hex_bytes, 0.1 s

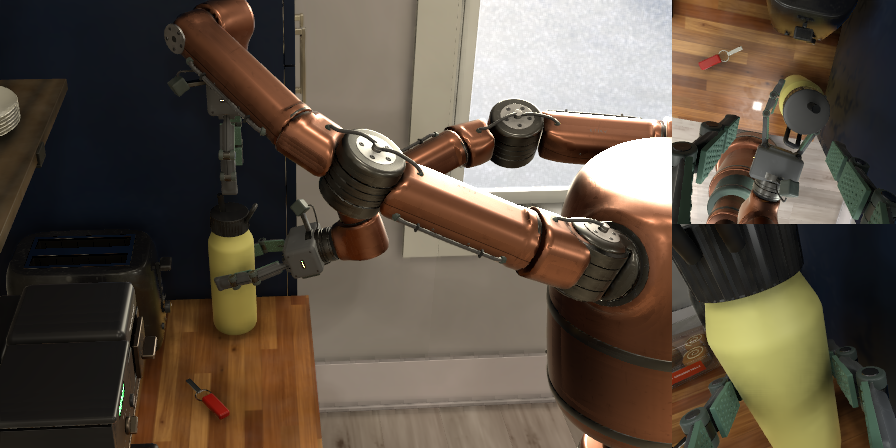R -184 993 1469, -94 34 9, 9 0 100, 80. L -168 770 1438, 0 100 0, 0 0 100, 95. Camera 1122, 1 52 85, 100 -1 0

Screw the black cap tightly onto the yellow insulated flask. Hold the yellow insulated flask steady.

800800800800800800876800800800800800800500
